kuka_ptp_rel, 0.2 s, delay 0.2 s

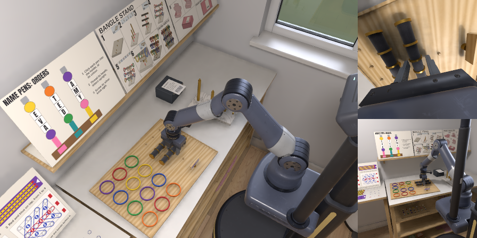R joints -14 51 78 0 50 107, 556 121 834, 1 0 -100, -100 7 -1, 44. Torso joints 488. Base. Camera 90 815 2078, 34 -54 -77, -85 -53 0

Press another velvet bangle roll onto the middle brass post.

PTP_REL {A1 0.02, A2 -0.10, A3 0.17, A4 0.06, A5 -0.24, A6 -0.05}
GRIP(0.0)
